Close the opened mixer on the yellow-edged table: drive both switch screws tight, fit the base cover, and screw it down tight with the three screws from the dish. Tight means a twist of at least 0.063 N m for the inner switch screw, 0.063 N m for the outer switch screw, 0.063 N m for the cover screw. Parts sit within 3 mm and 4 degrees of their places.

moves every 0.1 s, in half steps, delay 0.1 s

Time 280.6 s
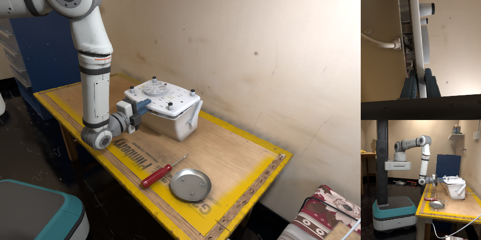C531 R472595427557494582496400496018e442505379

hold
hold
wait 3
R497500497
R494500492
R490500485
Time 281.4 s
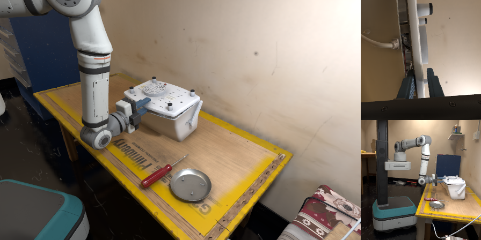C531 R471595427557494582495400495021e442504379

R486500479
R481500471
R475500466500498506503
R473492467505494518500
R476482475508490532500
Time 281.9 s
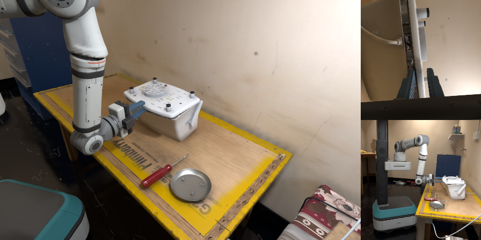C531 R466595420556495583499400495021e442504372

R481470485508486551500
R484462494508484565540
R487454502506486576540
R492456512502488583540
R499460521495492585540
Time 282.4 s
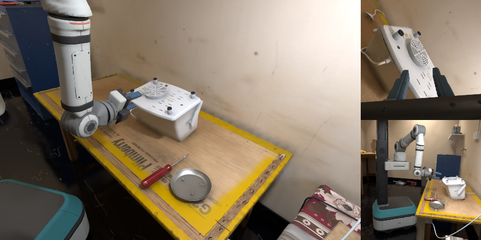C531 R462585417543518589553415492046e437484365

R507470534486496583540
R516482548479506579540
R523492557473514576540
R529498560468524566532
R528498558465534558500
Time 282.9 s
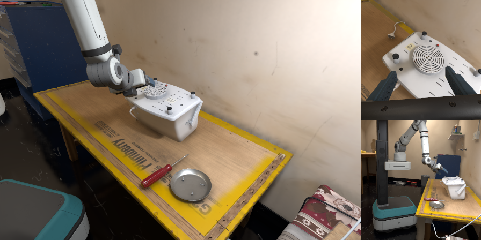C531 R466580429520556580596471497091e424459375

R526498557468542546500
R526498554470548535500
R525500553473552529500
R522500547478552521500
R520500540482548513500
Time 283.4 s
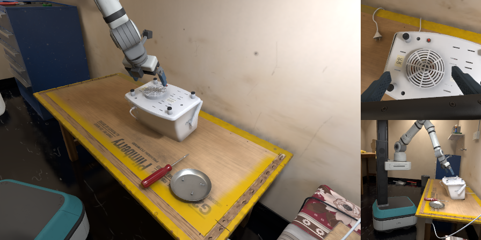C531 R472580444522583552592500461110e414452393

R515500531488538508500
R512498522492526503500
R505500510496514502500
R502498504
hold
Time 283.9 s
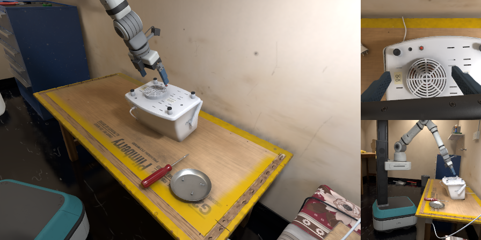C531 R475580450530588538579499439110e410452402

hold
R500506497
R501512496501502499500
R504520493504504498500
R505526491506504497500
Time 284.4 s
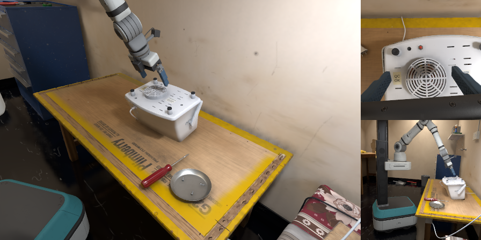C531 R475581449530587538579499438110e410452402

R507534490506502497500
R508538491504502496500
R507532495504502496500
R503526497
R501516499
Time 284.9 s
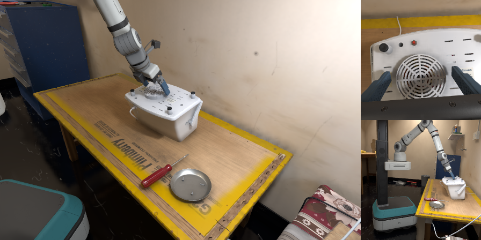C531 R477590447534585541577500437110e415458402

R503510500
hold
R500500500
R500498500500500500460
R500500500500500500460
R500500500500500500460
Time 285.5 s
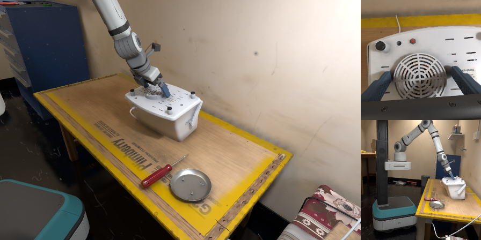C531 R477592447534585541577500437110e417460403

R500500500500500500460
R500498500500500500460
R500498500500500500490
R500498500500500500490
R500498500500500500490
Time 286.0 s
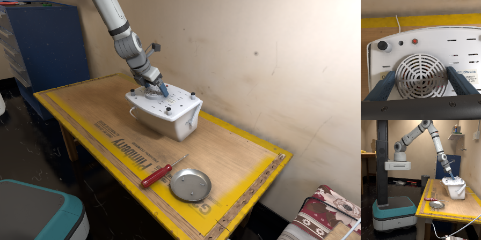C531 R477592447533585541577500437093e417460403

hold
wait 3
R499494499
R499488499
R497488503501498499500
R496494510500494497500
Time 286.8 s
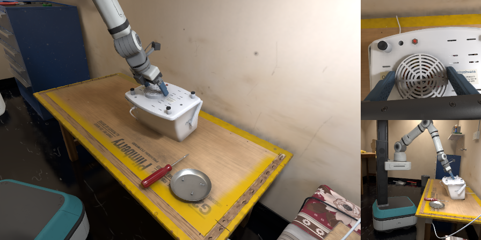C531 R477591447533585541577500437093e416459402

R495500512500492497500
R495500512500492497500
R499502507
R500502503
R500502500
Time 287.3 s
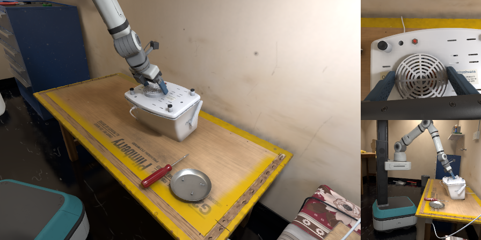C531 R476591450533584543581499441093e416459403

hold
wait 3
R500500500
hold
R501502501
hold
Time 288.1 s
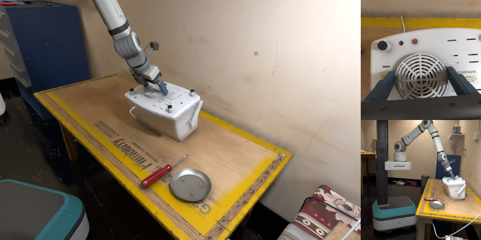C531 R476592450533584543581499441093e416460404

R506502503
R506500505
R500500508
R496500507
R494500503
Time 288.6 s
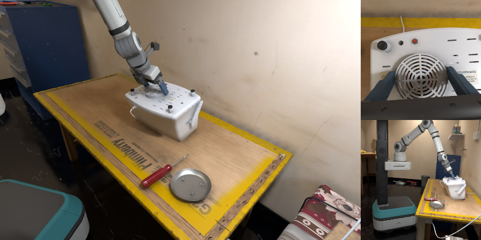C531 R476592450533584543580499440093e416460404

R496502499
R494502495
R498502493
R501504490
R503504491
